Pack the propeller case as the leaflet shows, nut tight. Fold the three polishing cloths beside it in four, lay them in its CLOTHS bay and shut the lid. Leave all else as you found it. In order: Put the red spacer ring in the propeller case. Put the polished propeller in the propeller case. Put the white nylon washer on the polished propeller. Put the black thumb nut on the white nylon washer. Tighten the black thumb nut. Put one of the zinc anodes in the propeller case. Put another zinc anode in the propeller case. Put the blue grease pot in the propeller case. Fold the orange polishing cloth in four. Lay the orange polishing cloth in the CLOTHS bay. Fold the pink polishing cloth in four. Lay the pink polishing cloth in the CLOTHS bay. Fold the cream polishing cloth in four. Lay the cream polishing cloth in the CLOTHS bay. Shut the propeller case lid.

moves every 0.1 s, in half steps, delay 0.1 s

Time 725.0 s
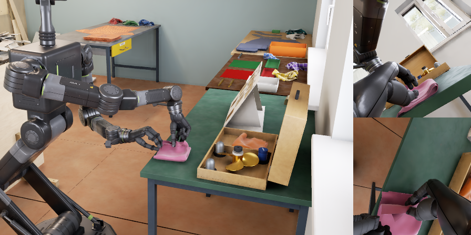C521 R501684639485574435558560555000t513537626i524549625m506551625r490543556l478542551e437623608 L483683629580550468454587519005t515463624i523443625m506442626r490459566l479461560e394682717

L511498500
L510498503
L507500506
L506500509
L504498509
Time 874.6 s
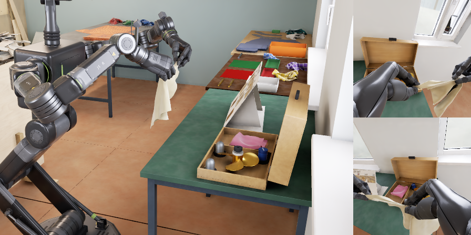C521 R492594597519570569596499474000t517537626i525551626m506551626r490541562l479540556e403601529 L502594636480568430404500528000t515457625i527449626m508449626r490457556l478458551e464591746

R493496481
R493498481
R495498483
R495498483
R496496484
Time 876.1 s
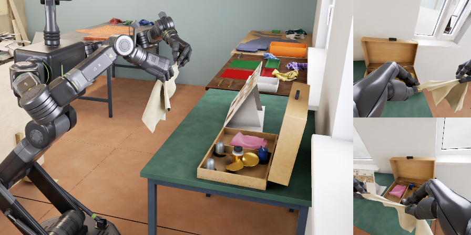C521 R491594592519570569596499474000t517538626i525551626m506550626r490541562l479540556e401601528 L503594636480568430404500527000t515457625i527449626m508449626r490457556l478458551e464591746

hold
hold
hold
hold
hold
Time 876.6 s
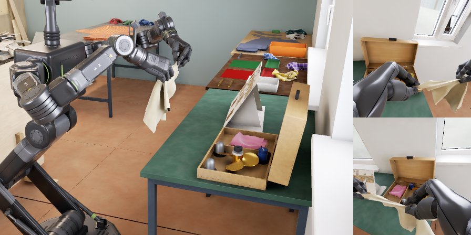C521 R491594592519570569596499474000t517538626i525551626m506550626r490541562l479540556e401601528 L503594636480568430404500527000t515457625i527449626m508449626r490457556l478458551e464591746

hold
hold
hold
hold
hold
hold
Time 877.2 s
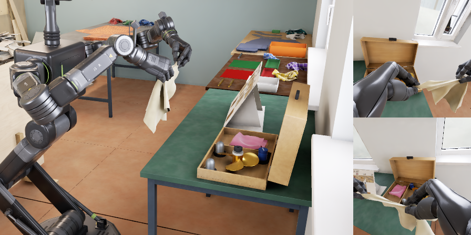C521 R491594592519570569596499474000t517538626i525551626m506550626r490541562l479540556e401601528 L503594636480568430404500527000t515457625i527449626m508449626r490457556l478458551e464591746

hold
hold
hold
hold
hold
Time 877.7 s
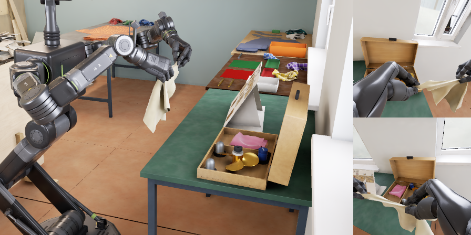C521 R491594592519570569596499474000t517538626i525551626m506550626r490541562l479540556e401601528 L503594636480568430404500527000t515457625i527449626m508449626r490457556l478458551e464591746

hold
hold
hold
R497496493
R496496489
R496496484498502501500e486492493
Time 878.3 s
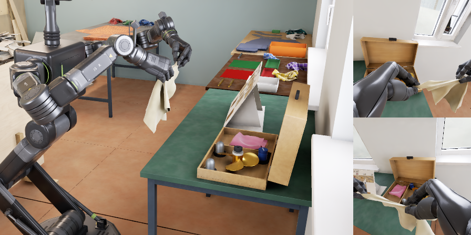C521 R491594592519570569596499474000t516538626i525551626m506550626r490541562l479540556e401601528 L503594636480568430404500527000t515457625i527449626m508449626r490457556l478458551e464591746

R495498483e486496493
R495496481e486498493
R495496481
R495496481
R495496481
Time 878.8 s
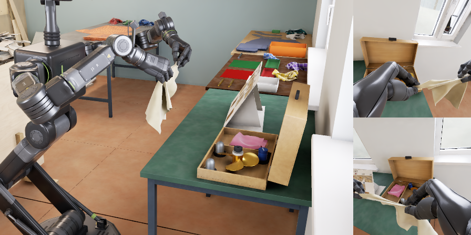C521 R490594589519571568596500473000t517537626i525551626m506551626r490541562l479540556e399600527 L502594635480568430404500528000t515457625i527448626m508449626r490457556l478458551e464591746

R493498481
R492496480
R495496481
R495496481
R495498481
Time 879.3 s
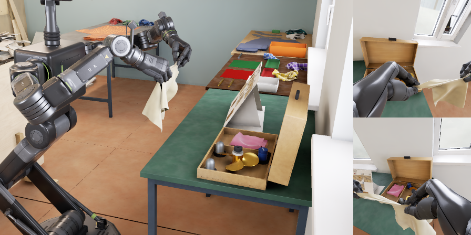C521 R489594587519571568596500473000t517537626i525551626m507552626r490541562l479540556e397601526 L502594635480568430404500528000t515457625i527448626m508449626r490457556l478458551e464591746

R494498479
R494498479
R493496481500502500500
R493496483
R494496490
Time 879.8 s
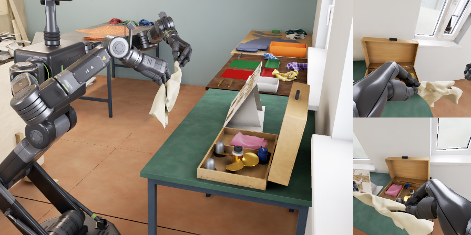C521 R488594582520571568596500472000t516540625i524548625m506549625r490541562l479540556e395601525 L503594636480568430404500527000t515457625i526449626m508449626r490457556l478458551e464591746

R498498494
hold
R498498501t500503499i499502500m500501500r500500501l500499501
Rr500499502l500499502
Rm500501500r500499502
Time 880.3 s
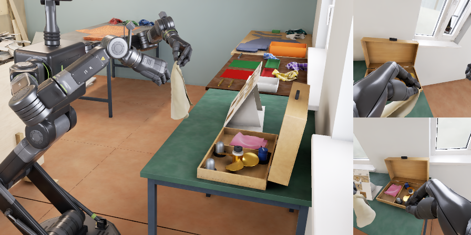C521 R488594581520571568596500472000t515540625i524549625m506549625r490541563l479540557e394601524 L503594636480568430404500527000t515457625i526449626m508449626r490457556l478458551e464591747

Rt500505499i500501500r500500502
Rl500500501
hold
hold
Rt500504498
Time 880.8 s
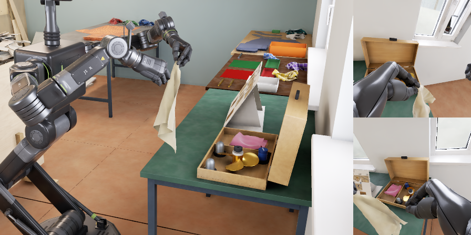C521 R488594581520571568596500472000t515540626i523549625m506550625r490541565l479539559e394601524 L503594636480568430404500527000t515457625i526449626m508449626r490457556l478458551e464591747

hold
hold
Rt500505499
Rm500499500
Rr500500499l500500499
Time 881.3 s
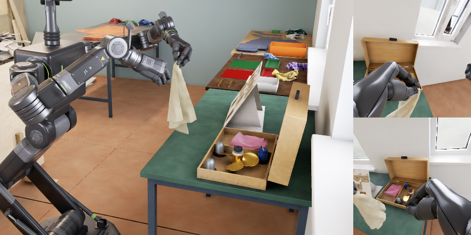C521 R488594581520571568596500472000t515540625i523548625m506550625r490541565l479539559e394601524 L503594636480568430404500527000t515457625i526449626m508449626r490457556l478458551e464591747

hold
Rt500504499m500500499
Rm500500499r500500501l501500500
Rm500501500
Rt500505498m500500501
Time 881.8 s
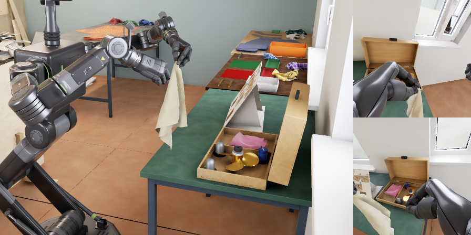C521 R488594581520571568596500472000t515540626i523549625m506550625r490541565l479539558e394601524 L503594636480568430404500527000t515457625i526449626m508449626r490457556l478458551e464591747

Rm500499500
Rm500499500
Rt500504499
hold
Rr500500499
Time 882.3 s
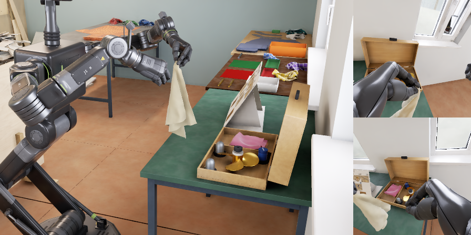C521 R488594581520571568596500472000t515540625i523548625m506550625r490541565l479539558e394601524 L503594636480568430404500527000t515457625i526449626m508449626r490457556l478458551e464591747

hold
Ri501502500
hold
hold
hold
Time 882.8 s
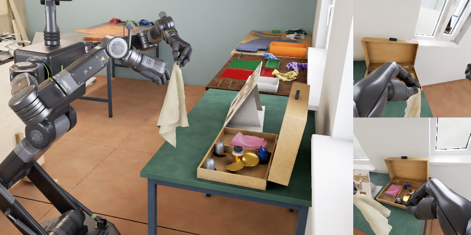C521 R488594581520571568596500472000t515540625i523548625m506550625r490541565l479539558e394601524 L503594636480568430404500527000t515457625i526449626m508449626r490457556l478458551e464591747

Ri500501500
Rr500500501
hold
hold
hold
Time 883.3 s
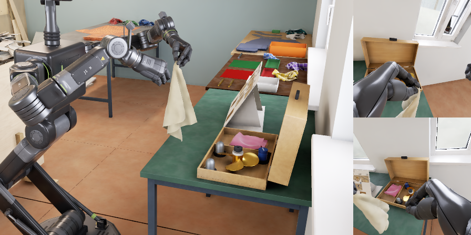C521 R488594581520571568596500472000t515540625i523548625m506550625r490540565l479539558e394601524 L503594636480568430404500527000t515457625i526449626m508449626r490457556l478458551e464591747

hold
Ri501502501
hold
Ri500501500
Rt500504499
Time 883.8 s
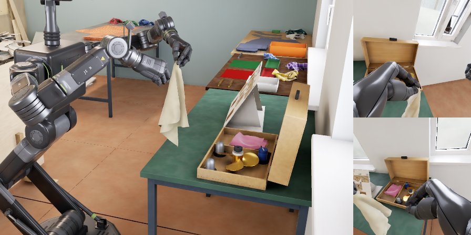C521 R488594581520571568596500472000t515541625i524550626m506550625r491540565l479539558e394601524 L503594636480568430404500527000t515457625i526449626m508449626r490457556l478458551e464591747

hold
hold
hold
hold
hold
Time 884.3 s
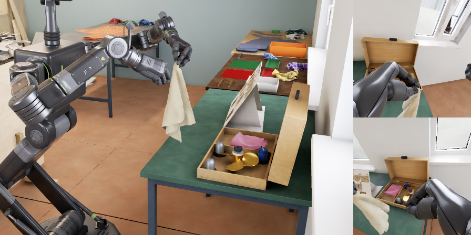C521 R488594581520571568596500472000t514540625i523548625m506550625r490540565l479539558e394601524 L503594636480568430404500527000t515457625i526449626m508449626r490457556l478458551e464591747

hold
hold
hold
hold
hold
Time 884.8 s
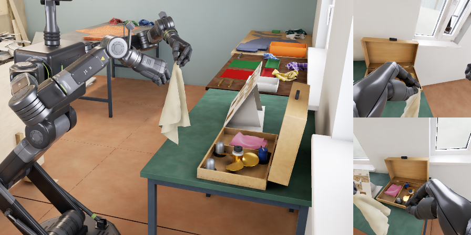C521 R488594581520571568596500472000t514540625i523548625m506550625r490540565l479539558e394601524 L503594636480568430404500527000t515457625i526449626m508449626r490457556l478458551e464591747

hold
Ri501502501
hold
Ri501502500
hold
